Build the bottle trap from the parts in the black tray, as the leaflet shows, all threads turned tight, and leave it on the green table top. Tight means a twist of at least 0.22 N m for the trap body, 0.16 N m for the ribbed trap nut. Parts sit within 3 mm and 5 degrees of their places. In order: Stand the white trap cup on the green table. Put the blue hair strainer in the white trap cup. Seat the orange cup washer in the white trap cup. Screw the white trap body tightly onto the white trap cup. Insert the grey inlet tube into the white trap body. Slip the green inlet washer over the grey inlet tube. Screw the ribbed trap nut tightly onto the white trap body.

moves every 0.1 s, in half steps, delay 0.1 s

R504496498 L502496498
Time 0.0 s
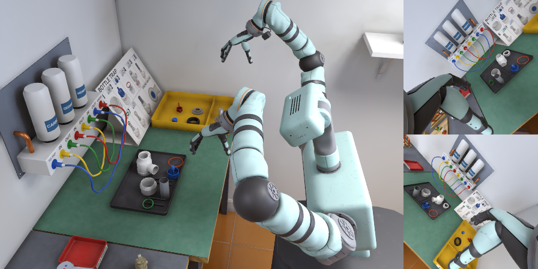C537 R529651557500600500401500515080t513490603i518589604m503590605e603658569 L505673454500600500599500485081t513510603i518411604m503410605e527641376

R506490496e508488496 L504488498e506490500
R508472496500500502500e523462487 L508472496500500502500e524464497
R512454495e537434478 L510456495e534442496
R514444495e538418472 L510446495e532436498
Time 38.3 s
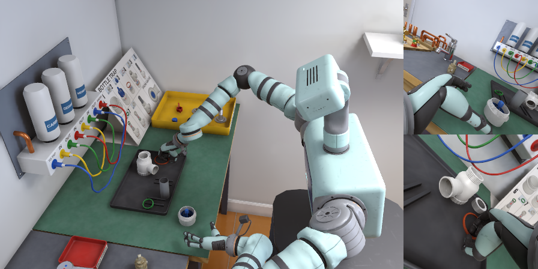C537 R464752532500600500406500535000t515531590i516547591m505536562e539668557 L496739435455532583588500548080t513507604i518414605m503414605e516699347

Rt500503500i500496500
R502496500t500504500i500496500
R502480500t500500499i500499500
R504458500t501502498i501497498m500500499
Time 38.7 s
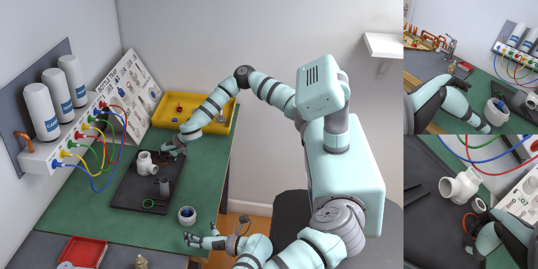C537 R463750532500600500406500535000t514533591i516545592m505536562e540667558 L496739435455532583588500548080t513507604i518414605m503414605e516699347

R504432498t501502498m500500497
R502414496t501504499i501496498
R501416486500498498500m500500497
R502428470504496496500m500500497
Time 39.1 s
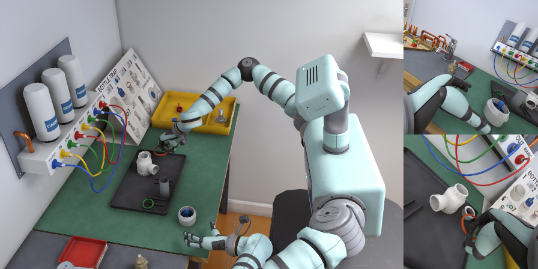C537 R464734530500600500406500534000t515533591i516545592m505536559e543658559 L496739435455532583588500548080t513507604i518414605m503414605e516699347

R503440438508494494500
R503448406512492491500t500503498m500500497
R502460388513492489500
R503470378515490489500
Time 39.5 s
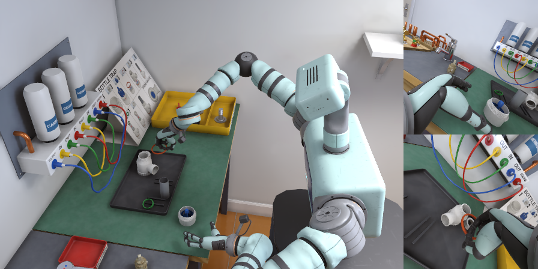C537 R464723512506599508404503529000t515533591i516544592m505536556e536651549 L496739435455532583588500548080t513507604i518414605m503414605e516699347

R505478374515488489500m500501498
R505484374515488489500
R503494374516488491500
R503502374516488491500
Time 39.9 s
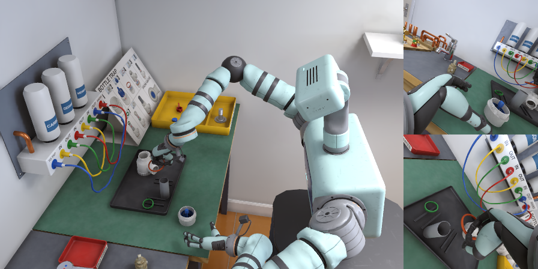C537 R465720485513597521403508521000t515532591i516544592m505537554e524647526 L496739435455532583588500548080t513507604i518414605m503414605e516699347

R505514376516488491500
R506528384516488491500
R505546408512490493500
R504560436508492498500
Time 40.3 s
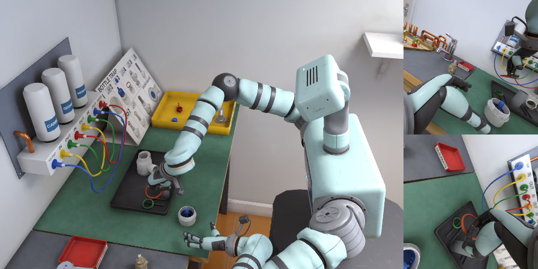C537 R465727460517592534402513514000t515532591i516544592m505537554e517652500 L496739435455531583588500548080t513507604i518414605m503414605e516699347

R502572470
R502574494
R502558502
R502536502
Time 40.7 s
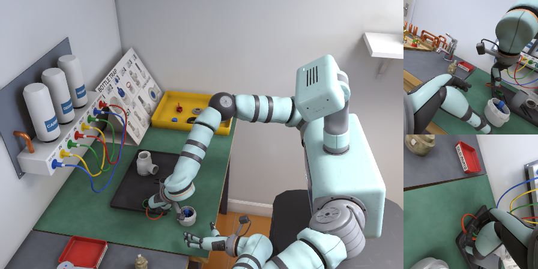C537 R465742456517592536402513513000t515532591i516544592m505537554e515662494 L496739435455532583588500548080t513507604i518414605m503414605e516699347

R502518502
R502506502
hold
hold
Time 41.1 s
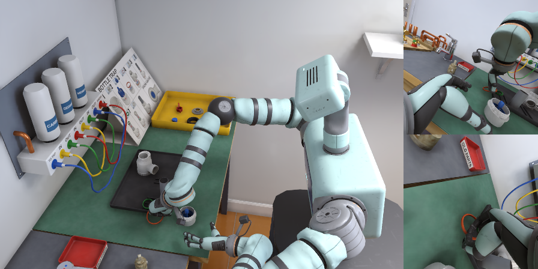C537 R465745456516592536402513513000t515532591i516544592m505537554e515664494 L496739435455531584588500548080t513507604i518414605m503414605e516699347

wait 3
R502498504
R502498506
hold
hold
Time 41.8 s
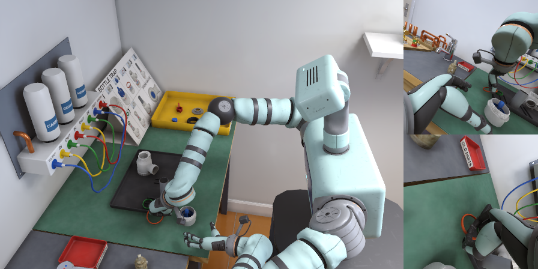C537 R465746456516592536402513513000t515532591i516544592m505537554e515664494 L496739435455531584588500548080t513507604i518414605m503414605e516699347

hold
R502504502497498516500
R504512502494498530500
R504512502495498522500
R504510502499498510500
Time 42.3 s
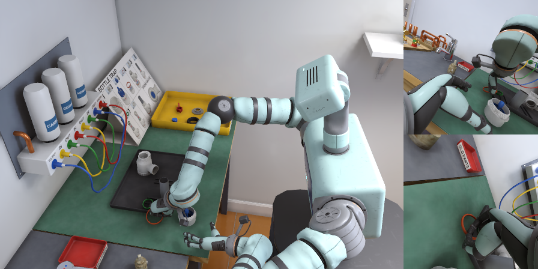C537 R465748456504594533401500512000t515532591i516544592m505537554e515664495 L496739435455531584588500548080t513507604i518414605m503414605e516699347

R504506500
R502500500500500502500
hold
hold
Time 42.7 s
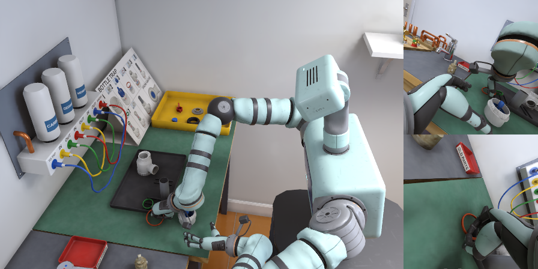C537 R465749456501594533401497511000t515532591i516544592m505537554e515665495 L496739435455531584588500548080t513507604i518414605m503414605e516699347

Rt501503499i500497498
R502494502t500501499i500499499
Rt500499500i500501500
Rt500498500i500502500
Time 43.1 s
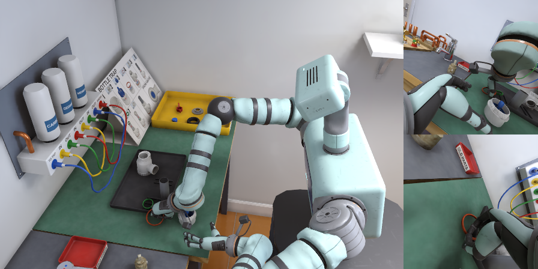C537 R465749456501594533401497511000t515532590i516544592m505537554e515664495 L496739435455531584588500548080t513507604i518414605m503414605e516699347

Rt500497500i500503500
R502494502t500493500i499508500m500499503
R500478502t500495500m500500505
R498460500500500498500m500499506
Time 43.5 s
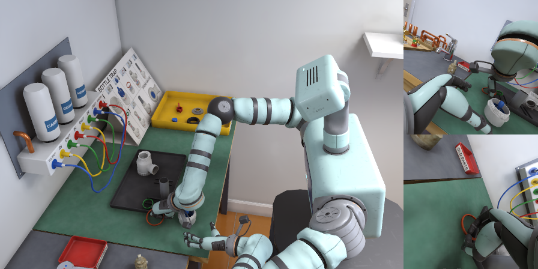C537 R465748456501594533401497511003t515528590i516550592m505537555e515663495 L496739435455531584588500548080t513507604i518414605m503414605e516699347

R484458493502496494500m500500505
R469468488505492490500m500500504
R469490490505494490500
R480508495504496492500
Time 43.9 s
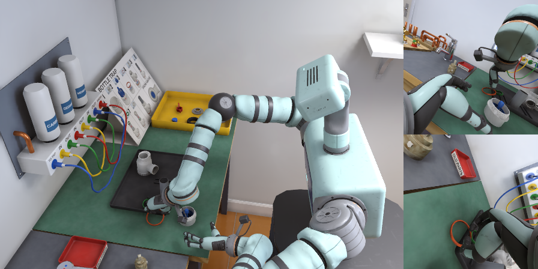C537 R460741454505593536400502508006t515526590i515553592m505536561e515662493 L496739435455531583588500548080t513507604i518414605m503414605e516699347

R490508499
hold
hold
hold
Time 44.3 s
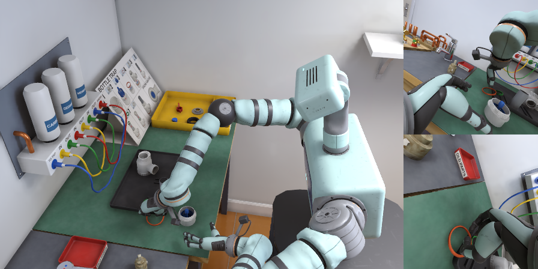C537 R458743454507593537400505506006t515526591i515553592m505537562e515664491 L496739435455531584588500548080t513507604i518414605m503414605e516699347

hold
Rt500498504i499504505m500500504
Rt500488511i498515512m499502517
Rt500478514i500527513m499519536
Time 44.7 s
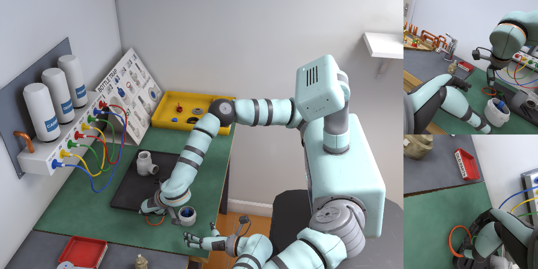C537 R458743454507593537400505506012t515523595i514558598m505536568e515664491 L496739435455531584588500548080t513507604i518414605m503414605e516699347

Rt499470510i502530507m499546538
Rt499475503i501520501m499545526
Rt498484498i502509498m499532508
Rt499493498i503503499m500518500
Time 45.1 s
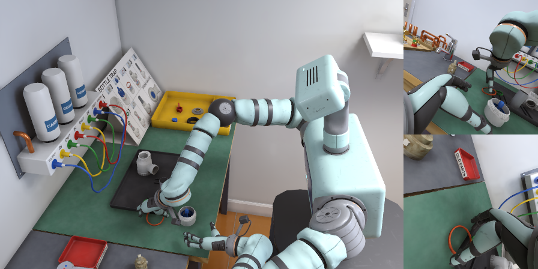C537 R458743454507593537400505506079t514492604i515588605m503580606e515664491 L496739435455531584588500548080t513507604i518414605m503414605e516699347

hold
hold
hold
R504498502t500502501i500501500m499500500
R504508508t500509501i500497500m500495500
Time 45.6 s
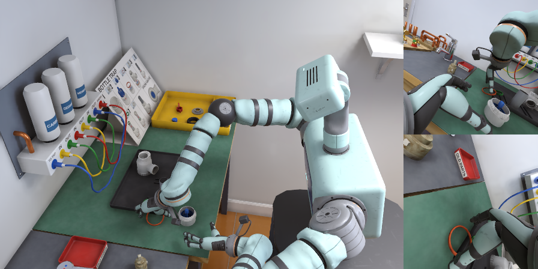C537 R458743454507593537400505506080t513489603i518586605m504590605e515664491 L496739435455531584588500548080t513507604i518414605m503414605e516699347

R503518512498500500500
R503518512t500505501i500496500m500495500
R502512508i500496500m500495500
R504504504t500501500i500495500m500495500
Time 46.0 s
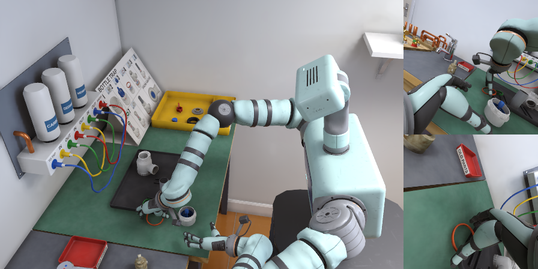C537 R458747456507593536400505506074t513497605i518582605m503584605e515666493 L496739435455532583588500548080t513507604i518414605m503414605e516699347

Ri500496500m500495500
R502496502t500501499i500496500m500495500
Rt500503500i500496500m500495500
Rt500505500i500496500m500495500
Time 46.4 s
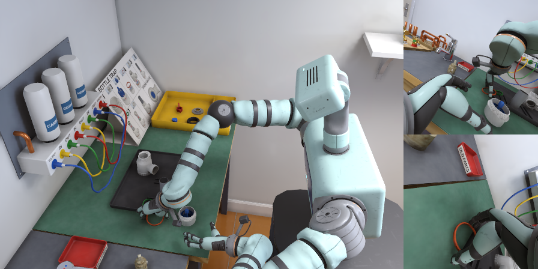C537 R458747456507593536400505506066t513498605i518576606m504578605e515666493 L496739435455531584588500548080t513507604i518414605m503414605e516699347

Ri500496500m500495500
Rt500504500i500496500m500495500
Rt500499500i500501500m500495500
Ri500501500m500495500
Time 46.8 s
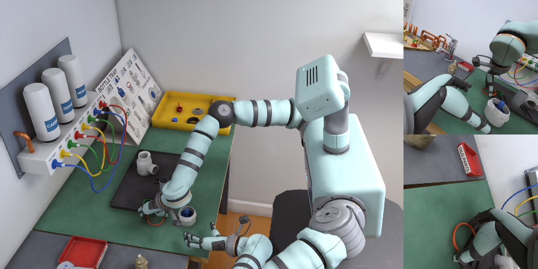C537 R458747456507593536400505506058t513502605i518573605m504573605e515666493 L496739435455531584588500548080t513507604i518414605m503414605e516699347

Rt500504500i500498500m500500499
Rt500508500i500496500
Rm500501500
R502494502m500498500
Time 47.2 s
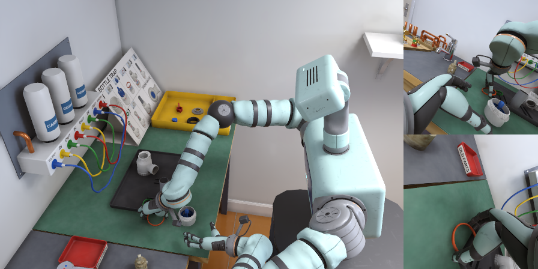C537 R458747456507593536400505506057t513503605i518573605m503573605e515666493 L496739435455531584588500548080t513507604i518414605m503414605e516699347

R506474502498500500500i500496500m500497500
R512452503496504500500
R536438504486512503500e504456536
R562432505476522507500e507448550
